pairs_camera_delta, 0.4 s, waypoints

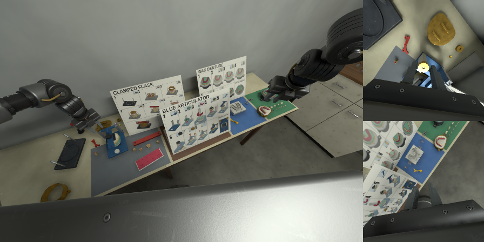R 395 -98 531, 11 26 96, 95 26 -18, 26. L -491 44 706, 0 56 83, 62 -65 44, 34. Base. Camera 725, 0 -56 -83

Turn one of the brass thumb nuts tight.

R: position x=+0 y=+0 z=+0 | L: position x=+0 y=+0 z=+0 rotation rx=+0.1 ry=-28.9 rz=-42.1
